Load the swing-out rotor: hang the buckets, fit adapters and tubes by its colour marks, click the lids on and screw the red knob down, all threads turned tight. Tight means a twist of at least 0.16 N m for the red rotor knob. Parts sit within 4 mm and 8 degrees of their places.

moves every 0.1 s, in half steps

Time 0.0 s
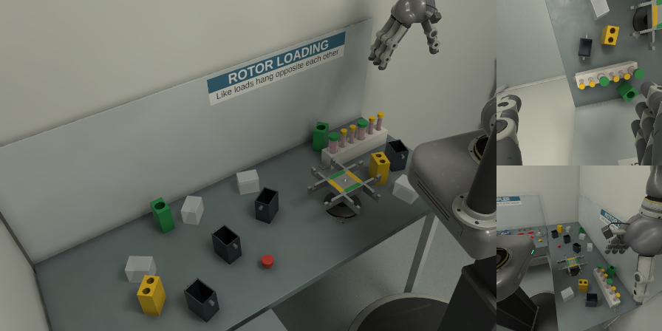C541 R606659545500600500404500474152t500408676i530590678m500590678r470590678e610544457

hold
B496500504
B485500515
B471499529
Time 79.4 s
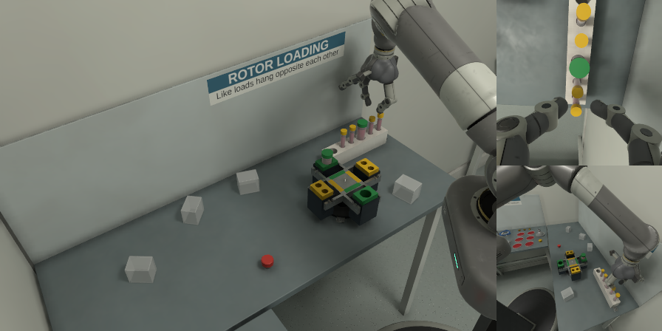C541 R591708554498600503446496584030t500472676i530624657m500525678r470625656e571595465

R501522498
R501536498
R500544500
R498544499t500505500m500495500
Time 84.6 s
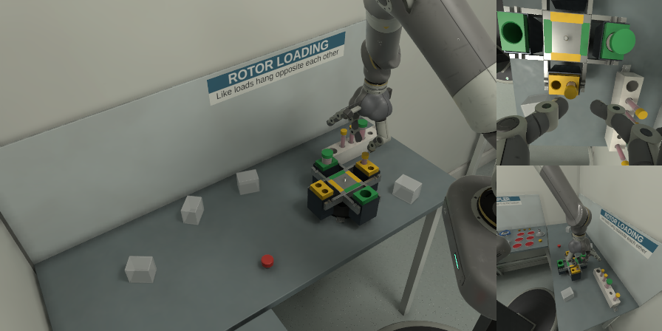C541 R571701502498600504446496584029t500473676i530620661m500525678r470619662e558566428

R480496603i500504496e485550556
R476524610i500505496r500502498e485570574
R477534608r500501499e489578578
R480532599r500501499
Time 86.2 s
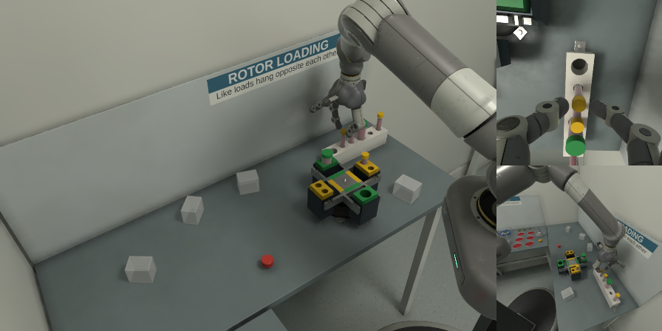C541 R564719537498600503446497584025t500475675i530624657m500523678r470624657e555594454

R500512500t500504500m500495500
Rt500504500m500495500
Rt500504500m500495500
Rt500499500m500499499
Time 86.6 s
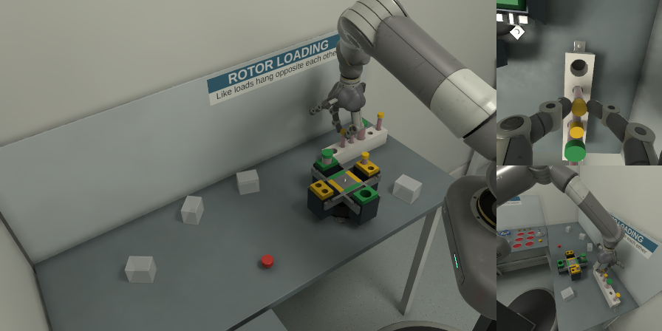C541 R564720537498600503446497584018t500478676i530624657m500519679r470624657e555595454

Rt500503499i500498502m500494497r500498502
Rt500506497i500493506m500488495r500494505
R500496500t500509497m500486495r500493506
R500472500i500492506r500492506
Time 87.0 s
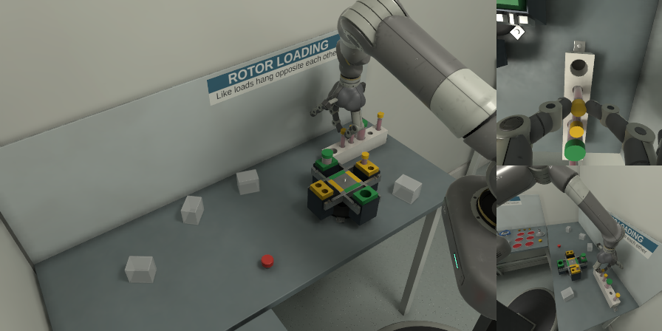C541 R564720537498600503446497584016t500478675i530619662m500517677r470619662e555595454

R501444498t500509497i500492506r500492506e501470482
R500414488i500492506r500492506e501452469
R497400473i500492505r500492505e504436455
R493416437i500492505r500492505e500426434
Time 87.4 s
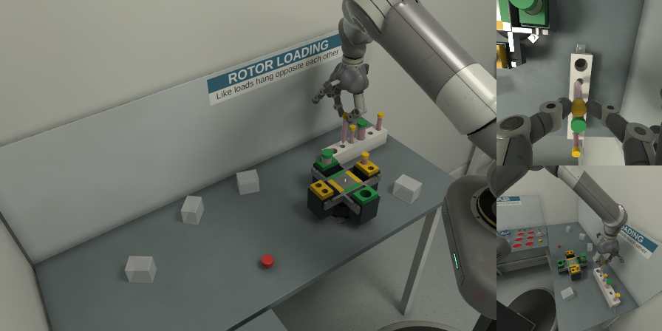C541 R564701533498600504446496584015t500479675i530609669m500518677r470609668e556584447

R491446399i500492505r500492505e495424417
R487460381i500492505r500492505e498426408
R487464379i500493504r500492505e503432403
R478468381i500496502r500492504e507438404
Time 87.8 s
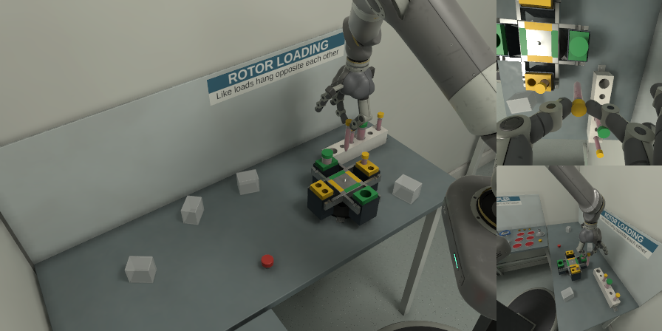C541 R561693511498600504446495584015t500479675i530601674m500518677r470601673e556567427

R468472382e512446404
R452476387i500498501e510458407
R436482397i500498501r500498501e504470413
R421492411e493486425
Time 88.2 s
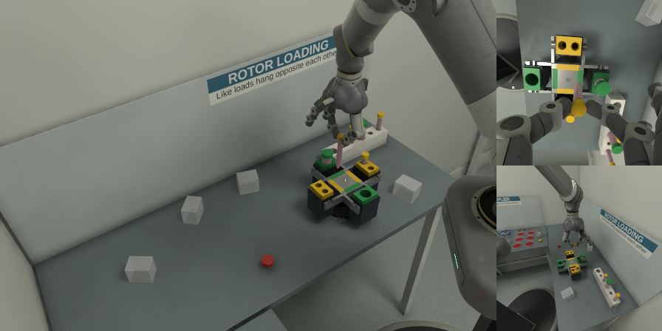C541 R549687484498600504446496584015t500479675i530598675m500517677r470596676e558557406

R414500428e482500440
R432512449e481510464
R461520472e481512485
R483516489499500502500e489508499
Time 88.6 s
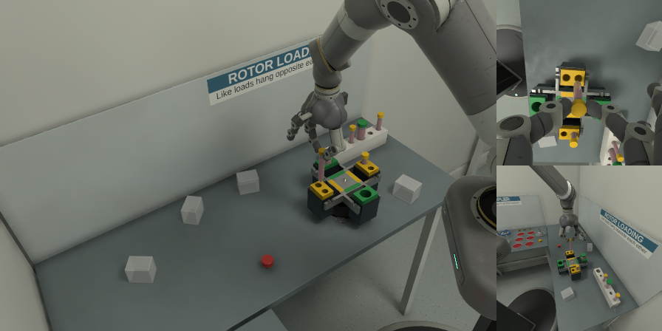C541 R536689474499600503446496584015t500479675i530598675m500517677r470595676e554558397

Re499502502
hold
hold
R497500501
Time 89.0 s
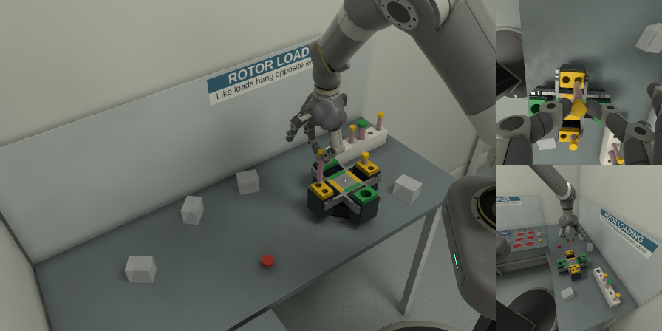C541 R536690474498600503446496584015t500479675i530598675m500517677r470595676e554559397

R497506501
R498518499
R500532500
R500548500
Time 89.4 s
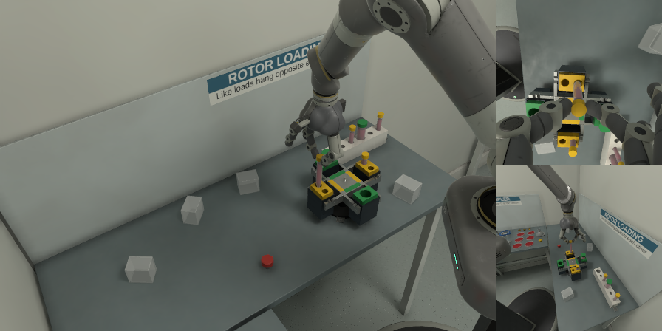C541 R536694474498600503446496584015t500479675i530598675m500518677r470595676e552560398

R500560500
R500564500
R500562500t500507498i500499500m500491497
R500548500t500502499m500497499
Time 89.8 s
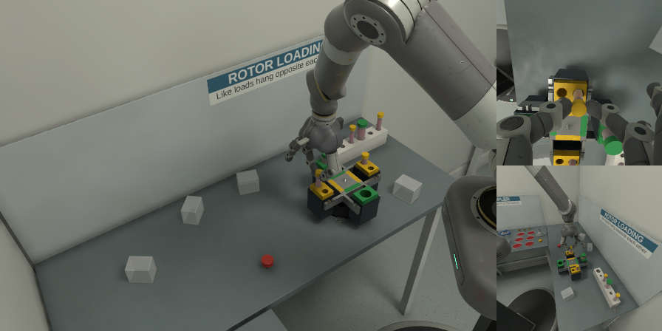C541 R535708474498600503446497584015t500479675i530597676m500518677r470595676e546567404

R501532498t500499500i500501500m500501500e484518512
R501516498t500498500i500501500m500502500
Rt500496500m500503500
Rt500496500m500503500
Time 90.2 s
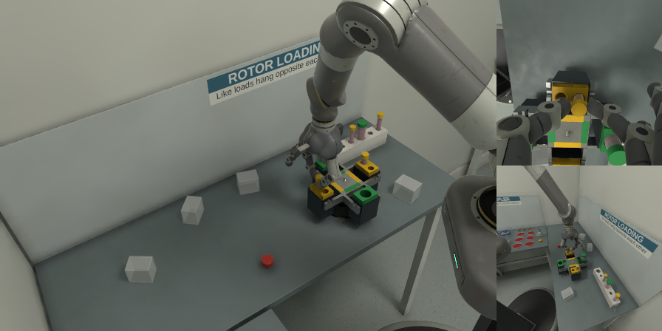C541 R535712474498600503446496584021t500476675i530598675m500521678r470595676e544570406

Rt500497500
R501494503t500497500i500512493m500505500r500513493
R506472510t500492500i500519488m500510500r500517491
R514454524i500520487r500521487
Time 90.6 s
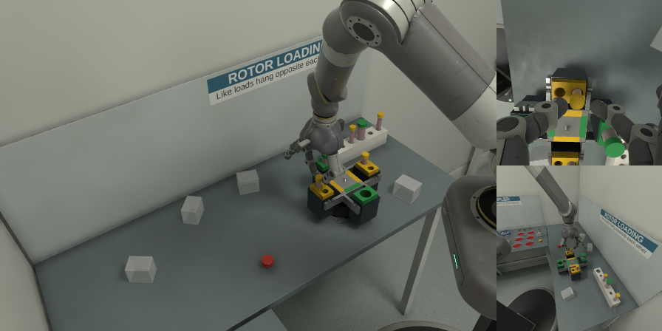C541 R536708476498600503446496584033t500471675i530611668m500528678r470608670e545568406

R536462556i500513490r500516489
R554480589i500510492r500512491
R563492605r500509493e512518575
R565494606i500505496e512524577
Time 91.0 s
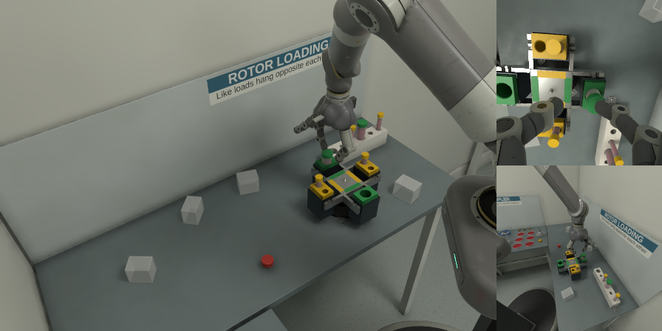C541 R547704492498600503446496584042t500467675i530621661m500532678r470622659e549568417

R565492602i500504496e517524578
R565492602i500502498r500502498e521526578
R566494604e523530579
R563494605e526534578
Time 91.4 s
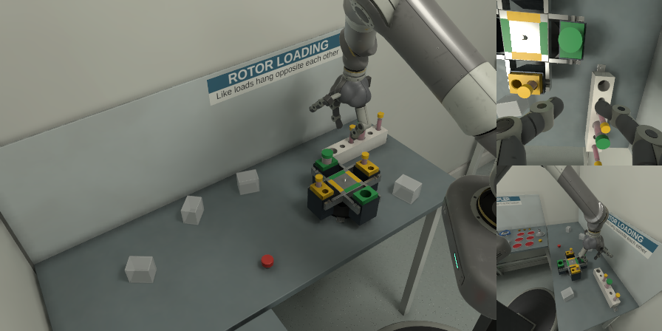C541 R563702518498600502446497584042t500466675i530624657m500532678r470623659e553575434

R564494603e531538576
R564494603e537540575
R563498601e539544574
R558506593e539550571
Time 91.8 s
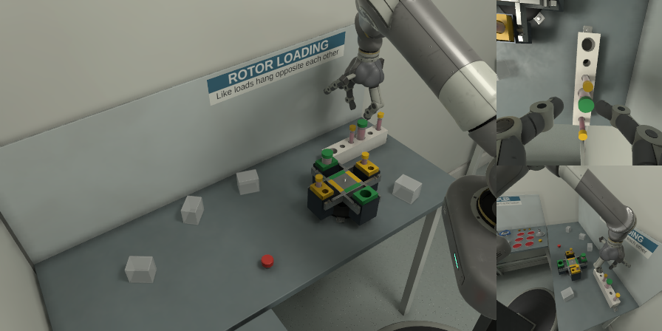C541 R577702541498600502446497584042t500466675i530624657m500532678r470623659e561584452

R541528563
R519542531502500501500
R504530509
hold
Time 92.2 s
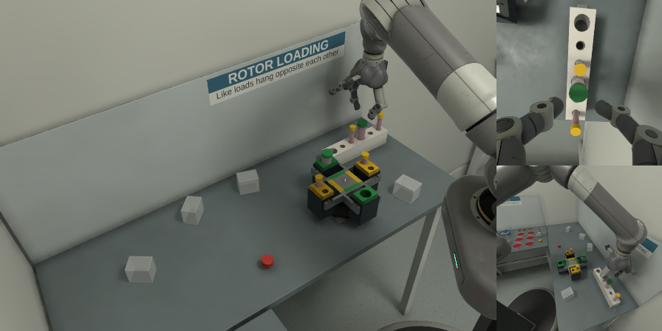C541 R581708548498600502446497584042t500466675i530624657m500532678r470623659e565593460

hold
hold
R498516499
R499534502
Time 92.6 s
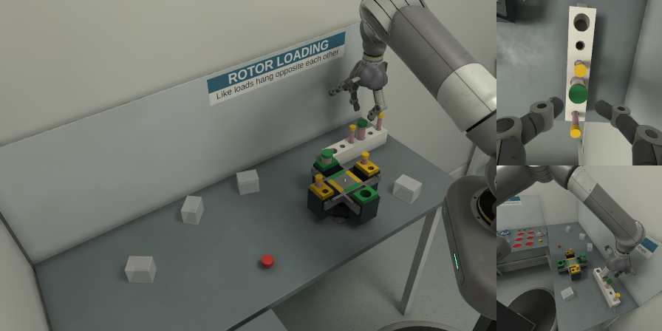C541 R581710547498600503446497584042t500466675i530624657m500532678r470623659e565593461

R499544502
R500546500t500503500m500496500r500502498
R499536497t500504500
R500526500m500495500
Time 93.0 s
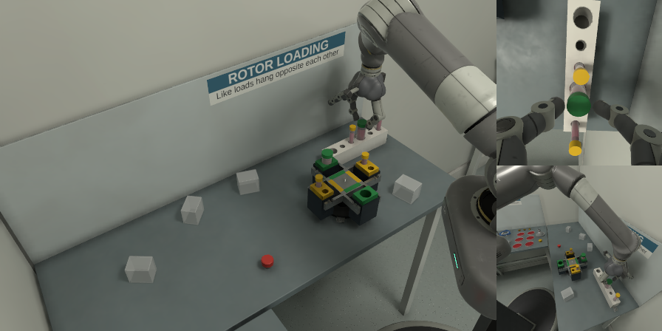C541 R581719548498600503446497584037t500469675i530624657m500529678r470622659e565598463

R500512500t500504500m500496500
Rt500504500m500496500
Rt500504500m500496500
Rt500499500m500499500
R500500500t500503499i500498502m500494498r500501499
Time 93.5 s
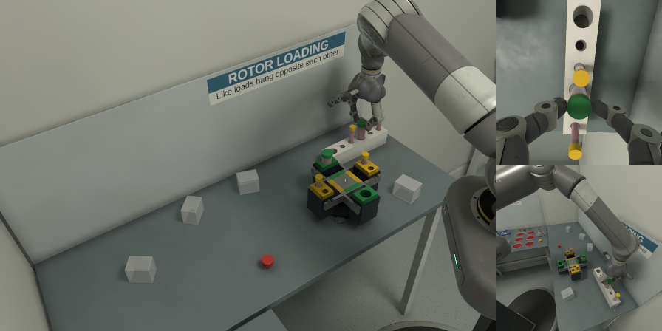C541 R581720548498600503446496584031t500472676i530624657m500526678r470622659e565599464

Rt500506498i500493506m500488496r500497502
Rt500509497m500486495r500493505
Ri500492506r500492506
R500496500t500510497i500492506m500487496r500495504
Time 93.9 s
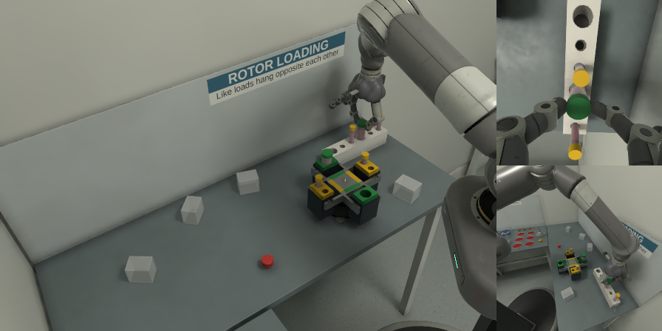C541 R581720548498600503446496584029t500472675i530618663m500524677r470611668e565599464

R500474500i500492506r500498501
R501446498t500509498i500492505
R499416493i500492505r500499500e497454473
R502400480i500492505r500495503
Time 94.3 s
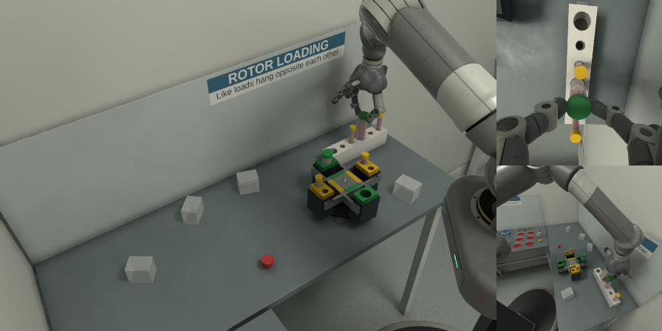C541 R581712547498600503446496584028t500472675i530609669m500524677r470609669e565592460

R502412446i500492505r500493504
R503434411
R504448393r500495503
R504452388i500498501r500496502e496424411
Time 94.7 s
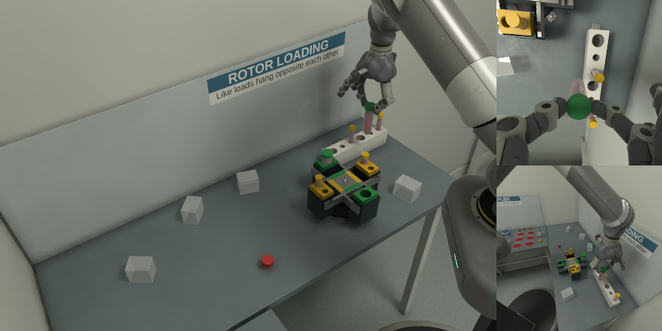C541 R582693530497600504446495584028t500472675i530600674m500524677r470602673e565574445

R505456387
R502456385
R497458384i500499500r500498501
R493462387
